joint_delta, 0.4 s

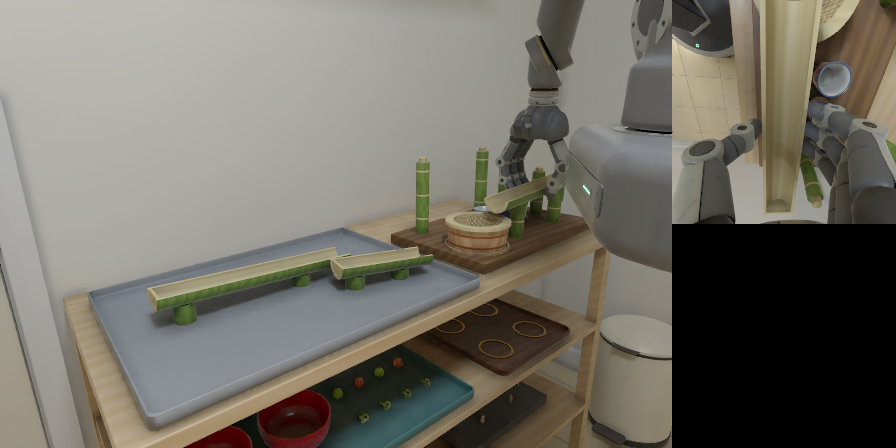R joints 78 40 -3 100 -7 44 -62, 161 -568 133, 2 -4 -100, 84 -54 4, 53, tips 0 -40 176, 30 37 178, 0 36 178, -30 36 178. Torso joints 845. Base. Camera 240 514 355, 33 -90 -29, -94 -33 -4

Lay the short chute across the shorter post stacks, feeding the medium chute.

R500500500500500500500515t500493500i500508500m500509500r500509500 B500500500
